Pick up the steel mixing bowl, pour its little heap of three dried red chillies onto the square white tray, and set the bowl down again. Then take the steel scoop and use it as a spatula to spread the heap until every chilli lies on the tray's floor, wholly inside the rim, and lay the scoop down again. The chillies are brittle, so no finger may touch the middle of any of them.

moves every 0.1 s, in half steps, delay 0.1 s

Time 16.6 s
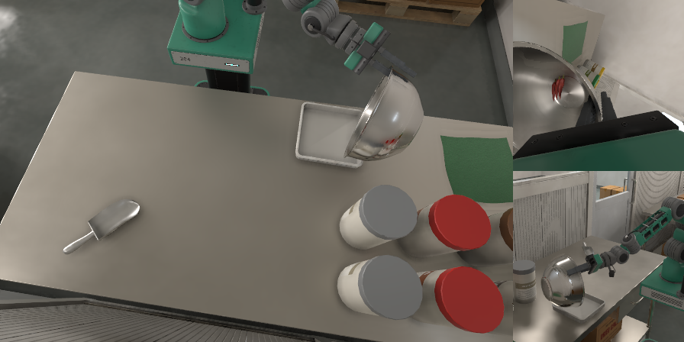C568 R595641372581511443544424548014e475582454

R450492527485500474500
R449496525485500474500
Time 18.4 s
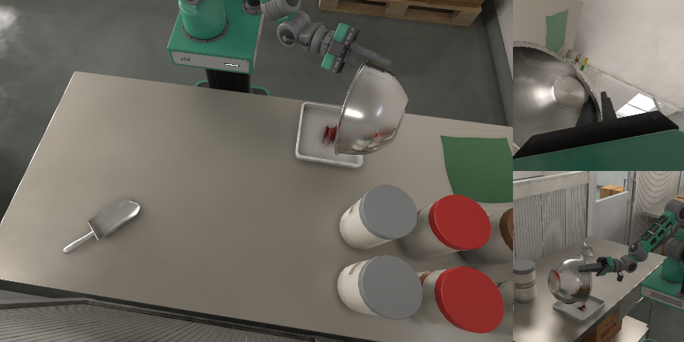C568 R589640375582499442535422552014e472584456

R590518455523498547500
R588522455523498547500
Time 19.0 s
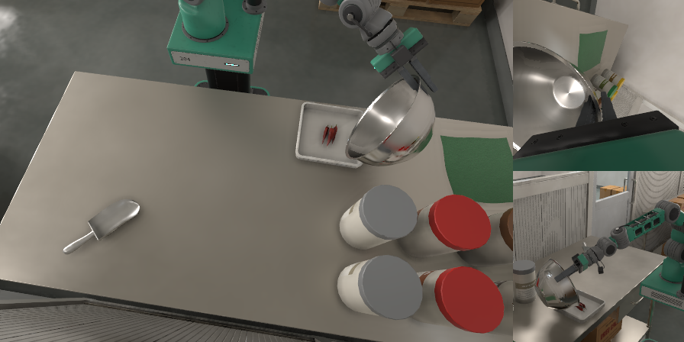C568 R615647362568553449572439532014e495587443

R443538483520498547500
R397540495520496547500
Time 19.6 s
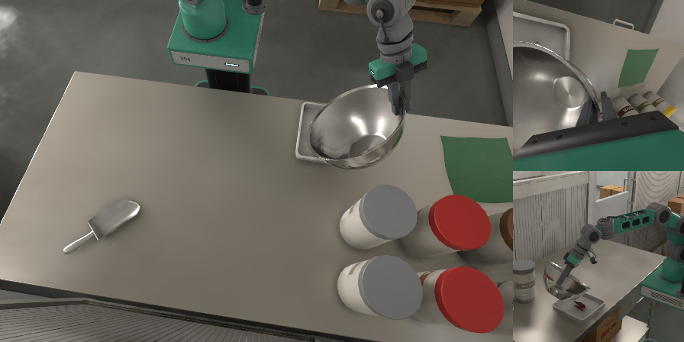C568 R591660359532589467593476527014e496586437

R368546495517488549500
R363542492517486546500
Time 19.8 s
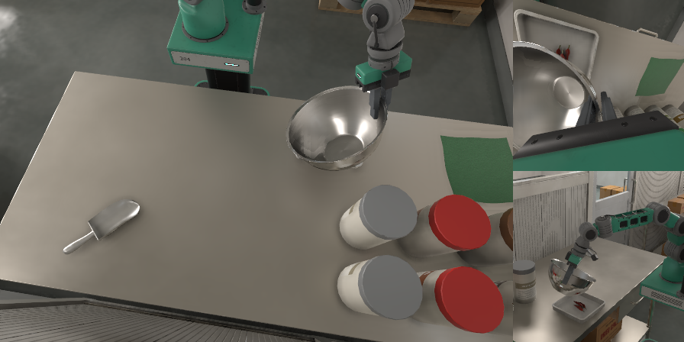C568 R578665359518595474595490530014e496587435

R363536487516486545500
R366528478515486540500
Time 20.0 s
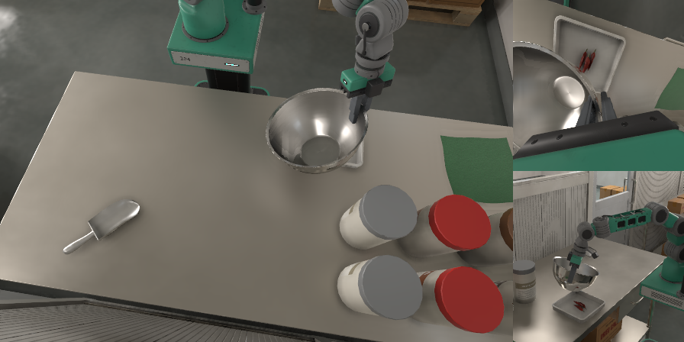C568 R565669358505598480594503535014e495587433

R369526471514486534500
R373520456509486528500
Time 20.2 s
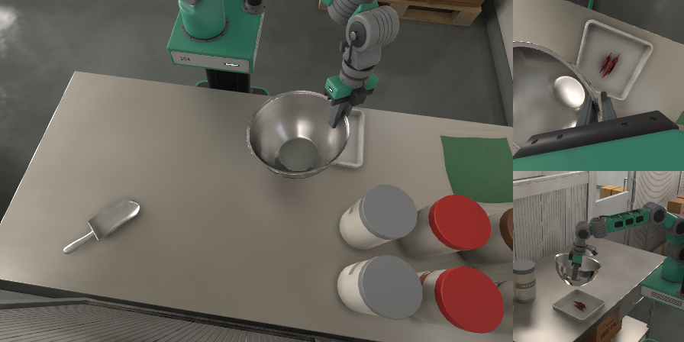C568 R552672355493599486591512541014e495587431

R378512443507486522500
R388508429504486517500
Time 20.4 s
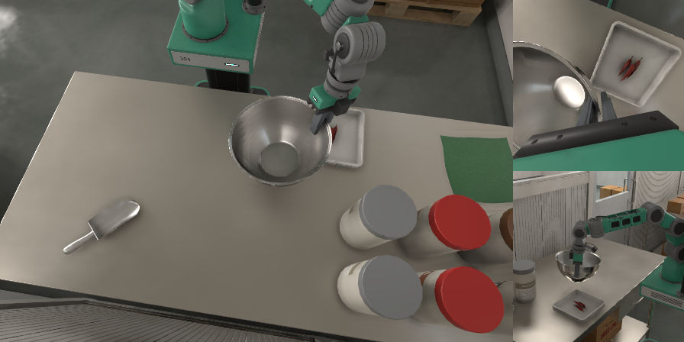C568 R539674350486598488587517546014e494588427

R399504416501486509500
R404502408496486505500
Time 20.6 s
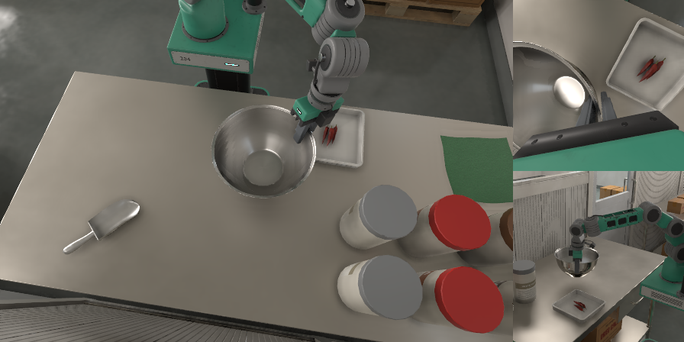C568 R529674343483598490584519551014e492589423

R407504406497488502500
R416522412498490504500
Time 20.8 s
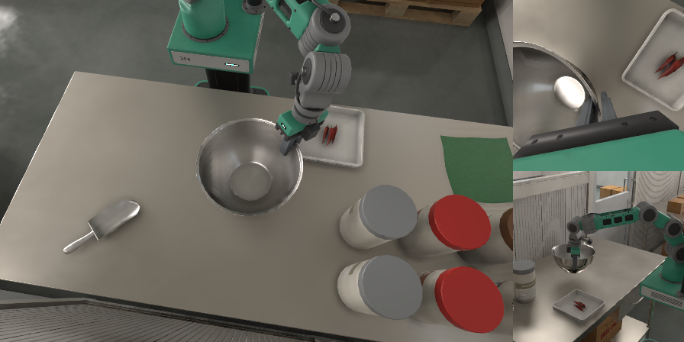C568 R520674333484598489581520555014e489590418

R426542420498492504500
R451562446
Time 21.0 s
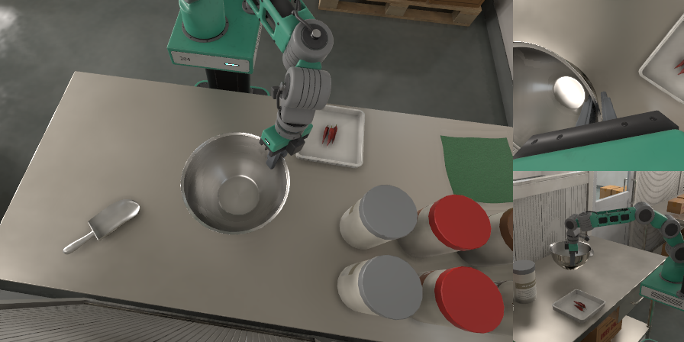C568 R512677325484598489579519558014e487594413

R474566472495498503500
R490554492
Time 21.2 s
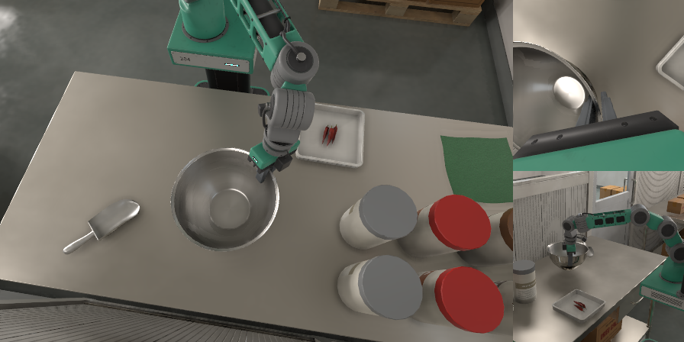C568 R507684320484598489578519559014e486597410

R496538498497500502536
R499518498
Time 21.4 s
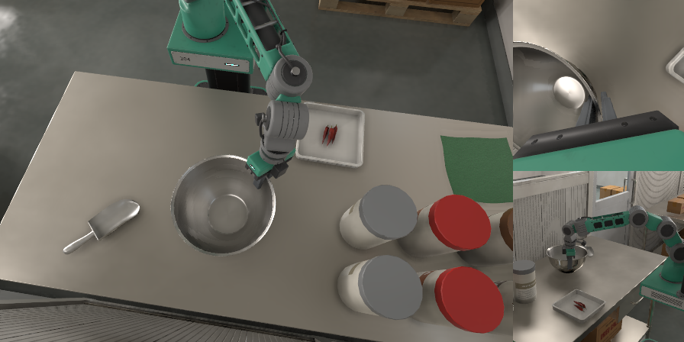C568 R507689319484598488578520560014e486598410

R498508501
hold
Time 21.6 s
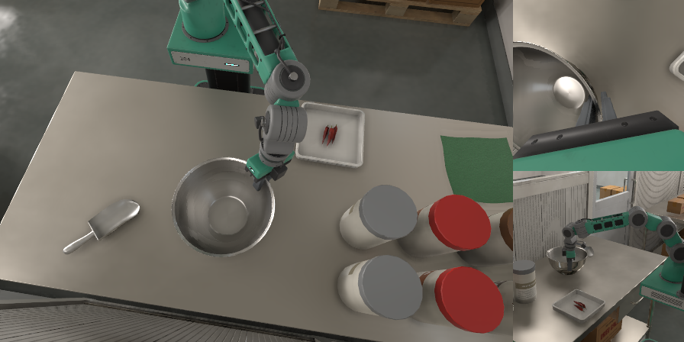C568 R507691319484598488578520559014e487598410

hold
hold
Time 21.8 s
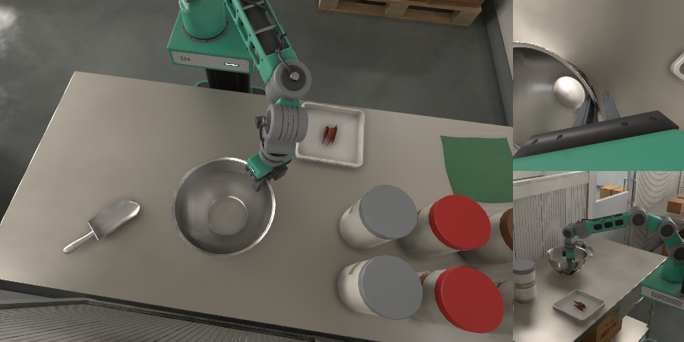C568 R507691319483598487578521559030e487598410

hold
R500500500
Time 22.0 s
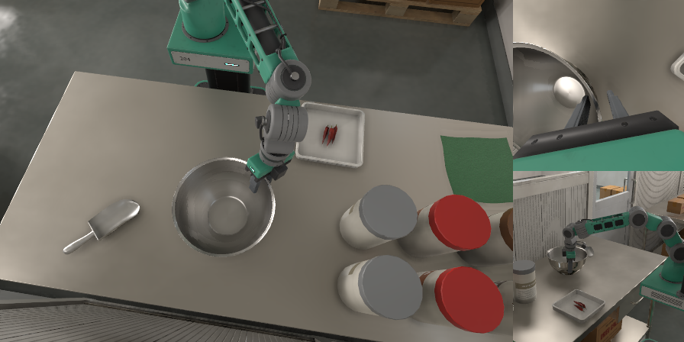C568 R507691319483598487578521559048e487598410

hold
hold
R505472504
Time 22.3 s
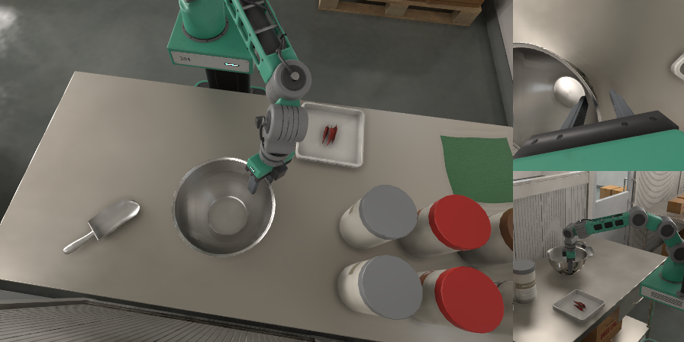C568 R507691319483598487578521559050e487598410

R508440509
R505406511498506497500
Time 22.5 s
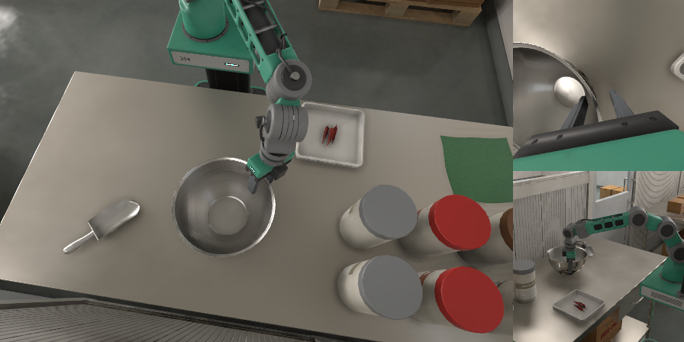C568 R507687319483598487578521559050e487596411

R491396516496512498500
R452406516492520496500
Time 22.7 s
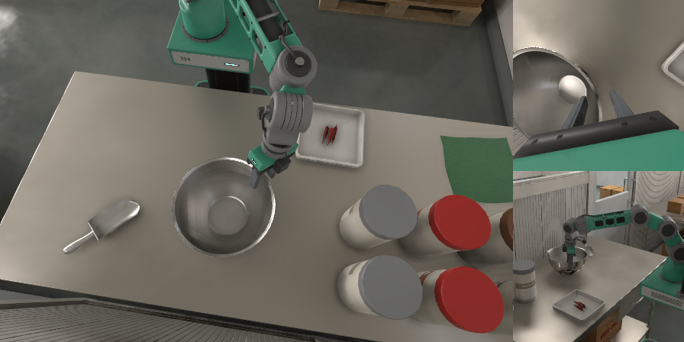C568 R507678321484598486580521557050e486592414

R415432517488526493500
R384460514487534492500
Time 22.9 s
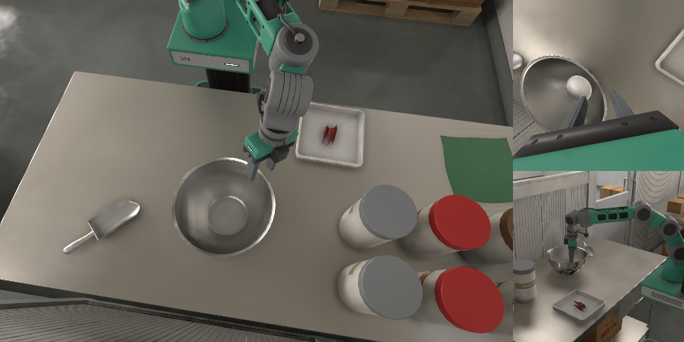C568 R502669322485598484584521550050e480586419

R376474510486538490503
R375484508485540489500
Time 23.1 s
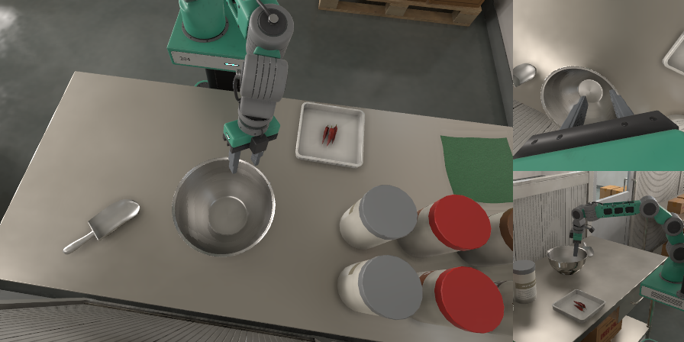C568 R490665324486597481590521538050e474581424

R372488505484542487500
R374492499484544484500
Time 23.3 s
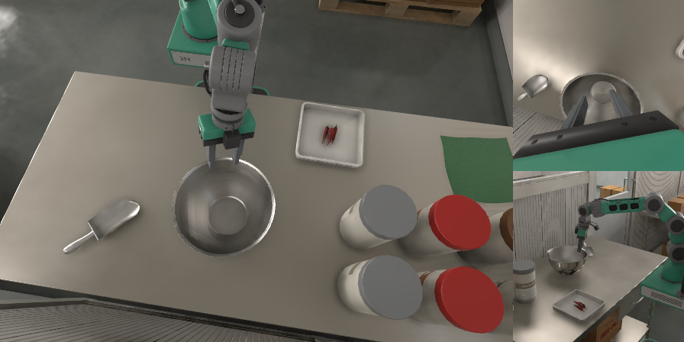C568 R477664324487597478595518524053e468578429

R374500489483546482500
R374506482483546482500
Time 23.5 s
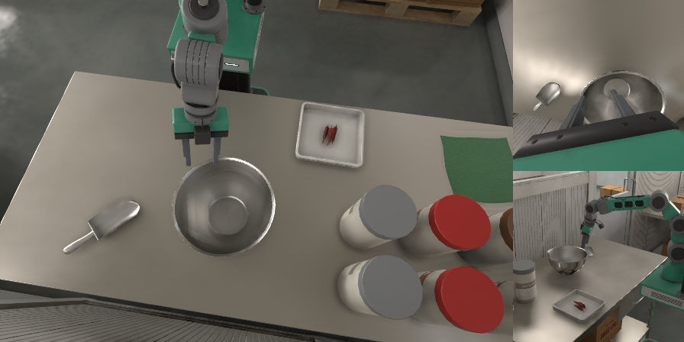C568 R464663324489596474599513508053e463577432

R375512476482548481500
R378518470482546481500
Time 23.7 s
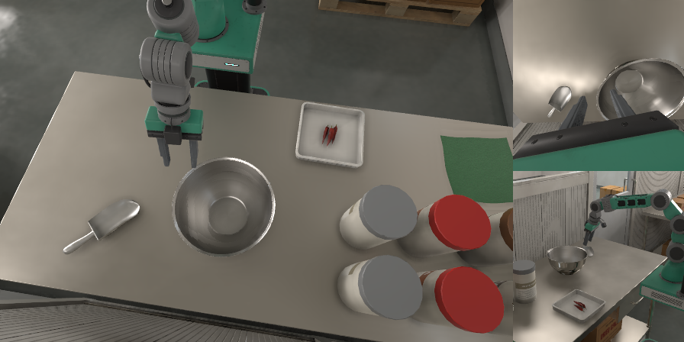C568 R451664322490595470599507491053e459577432

R380524463483546478500
R383528456483544478500
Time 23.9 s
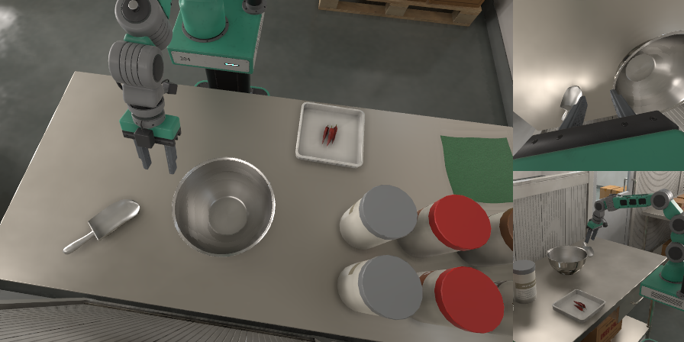C568 R439666319492594466597499474053e454578430

R387532451484544477503
R389536447485542479500
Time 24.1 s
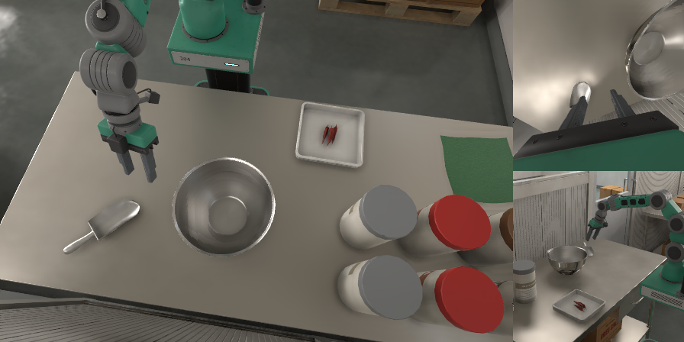C568 R427669314494592462591489459053e449581426

R390538445485540479500
R390540445486534480500
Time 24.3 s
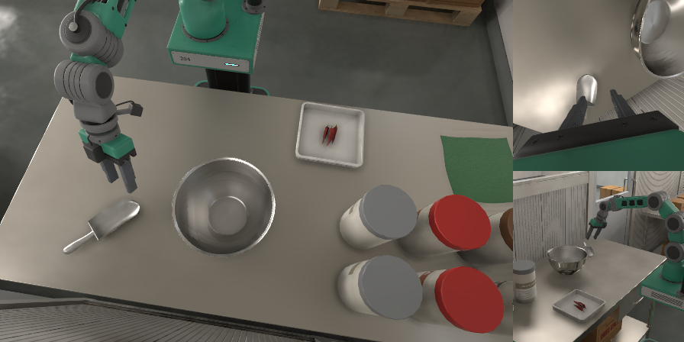C568 R416673309495591459582480447056e444586421

R391540444488532482500
R400548442489528483500
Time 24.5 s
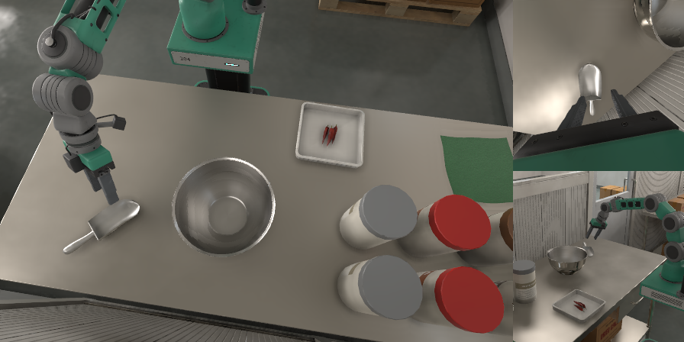C568 R405676303497589455574472439056e437592415

R417554443491522487500
R446554452493514493500
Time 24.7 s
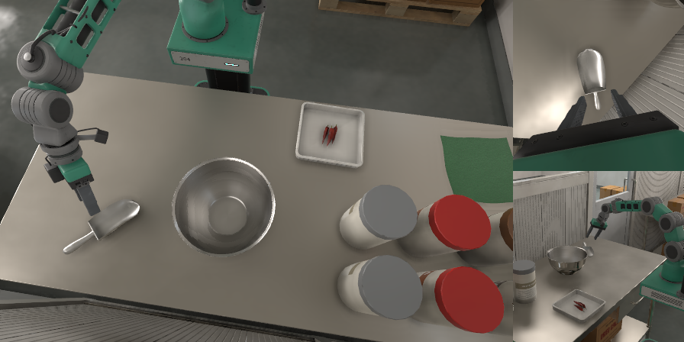C568 R395681298497588453566466433056e431600410

R474548465495506496500
R494528480
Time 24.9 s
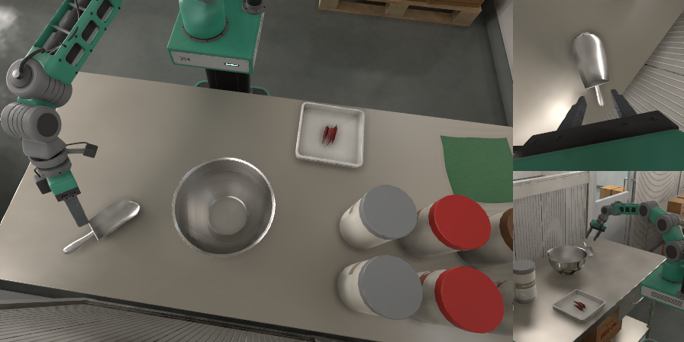C568 R390687293498588452562463430056e428605407

R500512490
R502502496498500501500
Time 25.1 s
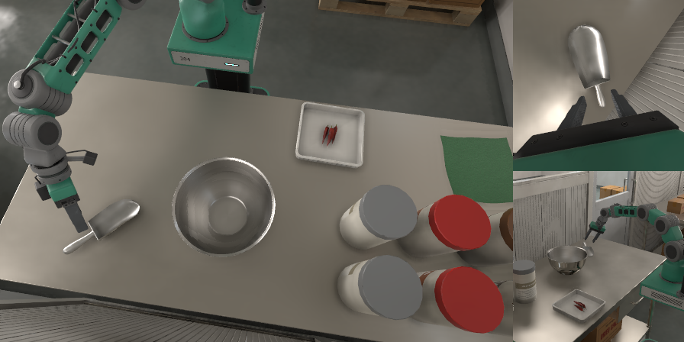C568 R389689292498587451561463431056e428607406

hold
hold
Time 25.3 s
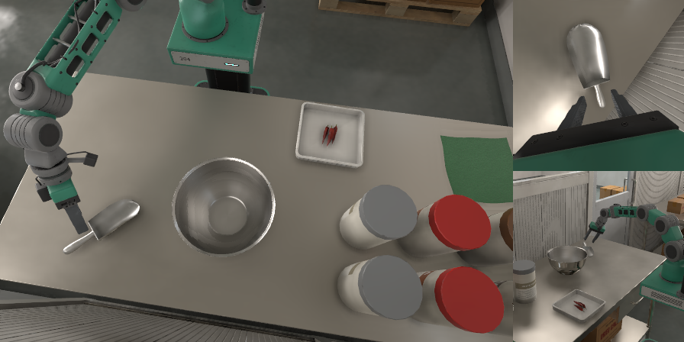C568 R389690291498587451561462431056e428607406

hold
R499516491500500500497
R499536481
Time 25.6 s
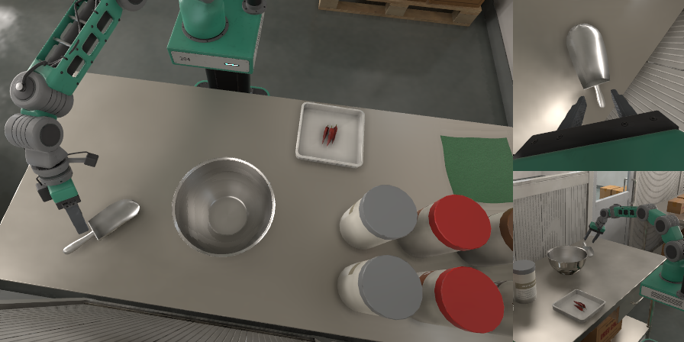C568 R389690291498587451561462431056e428607406

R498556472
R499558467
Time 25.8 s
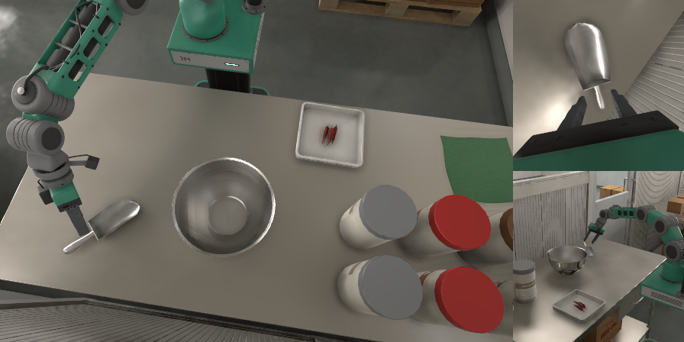C568 R389695289498587451561463430056e427612403

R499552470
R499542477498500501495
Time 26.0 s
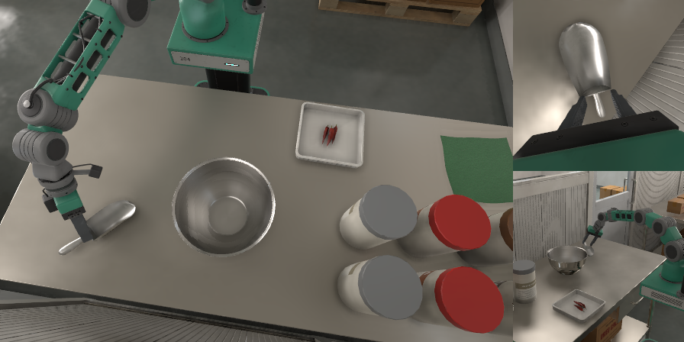C568 R389699285498587451562462431053e427618400

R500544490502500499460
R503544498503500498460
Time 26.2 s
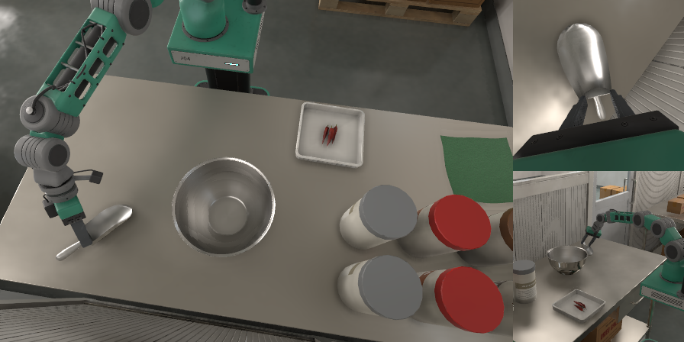C568 R389699283497586449562462431048e426619399

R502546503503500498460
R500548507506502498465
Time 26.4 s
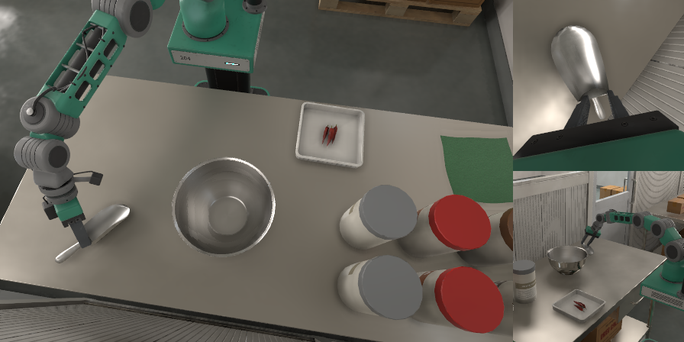C568 R389699282498586449562461432031e426619399

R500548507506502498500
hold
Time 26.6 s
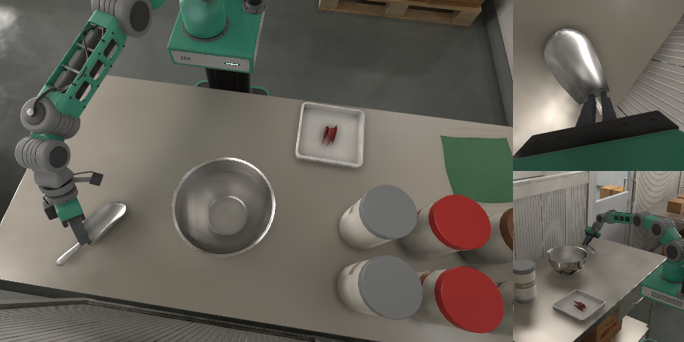C568 R388700283496586449561462431003e426620399

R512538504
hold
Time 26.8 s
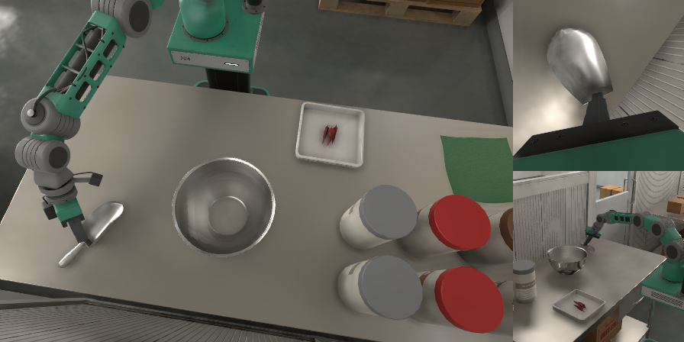C568 R387700283496586449561462431000e426620400

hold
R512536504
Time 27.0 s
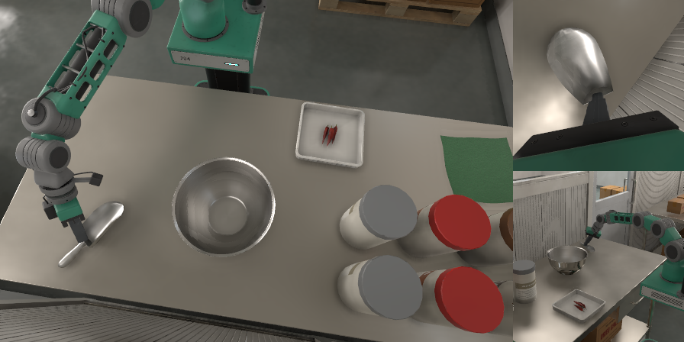C568 R387700283496586449562462431000e426620400

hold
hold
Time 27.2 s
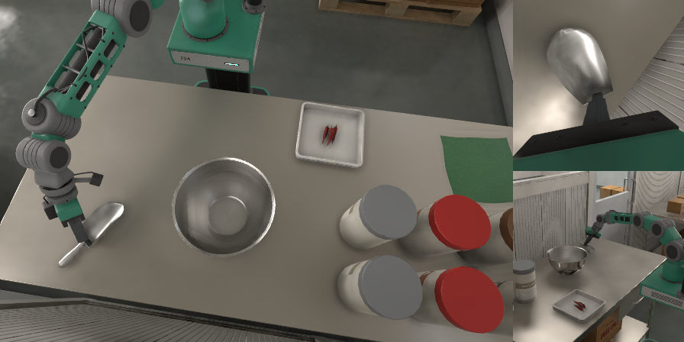C568 R388700283496586449562462431000e426619400

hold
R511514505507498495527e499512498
